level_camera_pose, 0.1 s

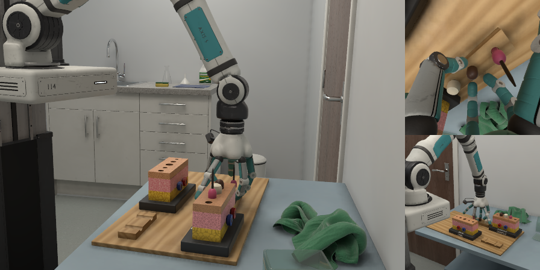R 75 339 1021, 0 100 0, 92 0 -39, 38, tips 0 -26 147, 112 -36 129, 16 22 147, -16 22 147, -112 -36 129. Camera 1170, 0 19 98, 100 -2 0
R519585505500600500592500461038t500500500i500500500m500500500r500500500l500500500

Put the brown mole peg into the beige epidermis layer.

R519585505500600500592500461022t500511500i500499499m496493501r505494501l500501500
